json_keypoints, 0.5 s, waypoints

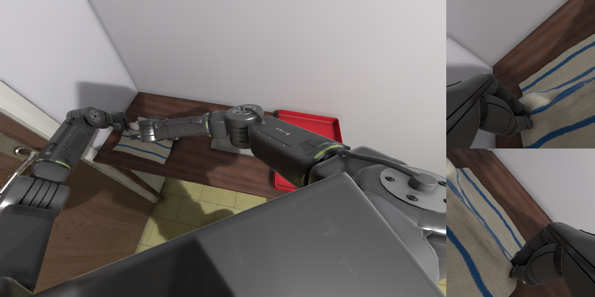R 572 57 42, 0 0 -100, 93 -37 0, 0, tips 12 32 105, 17 42 105, 4 44 106, -11 39 102, -23 40 92. L 685 224 42, 0 0 -100, -91 41 0, 0, tips 13 -32 105, 17 -40 105, 4 -40 105, -11 -38 102, -24 -40 92. Base. Camera 119 -22 630, 47 -17 -87, -34 -94 0
{"right": {"points": [572.5, 57.1, 162.1, 562.7, 60.8, 42.1, 581.2, 53.3, 42.0], "thumb": [12.0, 32.1, 105.1], "index": [17.4, 42.2, 105.4], "middle": [4.0, 43.8, 106.0], "ring": [-10.6, 38.6, 102.5], "little": [-23.5, 39.8, 92.1]}, "left": {"points": [684.8, 224.3, 162.0, 675.4, 228.5, 42.0, 693.7, 220.3, 42.0], "thumb": [13.1, -32.3, 105.4], "index": [17.4, -40.4, 104.9], "middle": [4.4, -40.2, 105.4], "ring": [-10.6, -38.1, 102.3], "little": [-23.7, -40.0, 91.9]}, "base": [0.0, 0.0, 0.000]}

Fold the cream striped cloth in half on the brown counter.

{"right": {"points": [501.1, 50.4, 236.3, 492.2, 53.6, 116.2, 511.3, 47.7, 116.3], "thumb": [16.1, 59.7, 92.2], "index": [16.1, 27.1, 98.3], "middle": [4.1, 34.9, 101.5], "ring": [-10.5, 38.7, 102.4], "little": [-23.4, 39.8, 92.1]}, "left": {"points": [618.2, 212.3, 236.2, 609.1, 216.3, 116.2, 628.1, 208.6, 116.3], "thumb": [16.2, -59.4, 92.8], "index": [16.0, -26.4, 98.6], "middle": [4.2, -33.4, 101.7], "ring": [-10.5, -38.8, 102.3], "little": [-23.6, -40.8, 91.9]}, "base": [0.1, -0.1, 0.000]}
